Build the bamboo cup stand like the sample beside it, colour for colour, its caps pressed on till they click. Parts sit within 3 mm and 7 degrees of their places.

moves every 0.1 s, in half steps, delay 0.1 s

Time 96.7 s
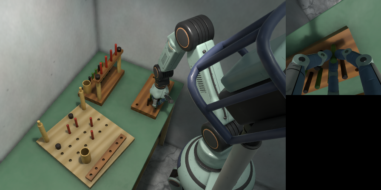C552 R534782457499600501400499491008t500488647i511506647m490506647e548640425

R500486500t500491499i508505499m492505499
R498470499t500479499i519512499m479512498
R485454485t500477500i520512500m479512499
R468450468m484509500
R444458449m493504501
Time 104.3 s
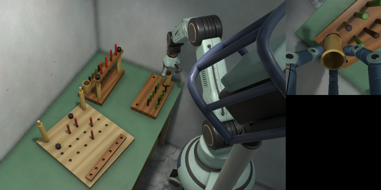C552 R551772502500600500401500510039t500472646i524514646m478513646e561649441

hold
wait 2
R500502500
R500504500
R500508500
R500510500
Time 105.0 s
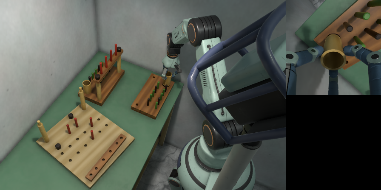C552 R551773502500600500401500510039t500472646i524514646m478513646e561650442

R500512500
R500512500
R500512500
R500510500
R498510499
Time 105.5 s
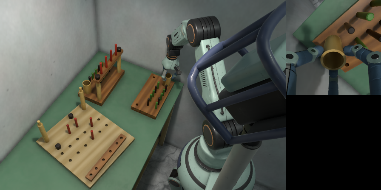C552 R551777502500600500401500510039t500472646i524514646m478513646e561651443

R498512499498500499500
R499512502
R500510500
R500504500
hold
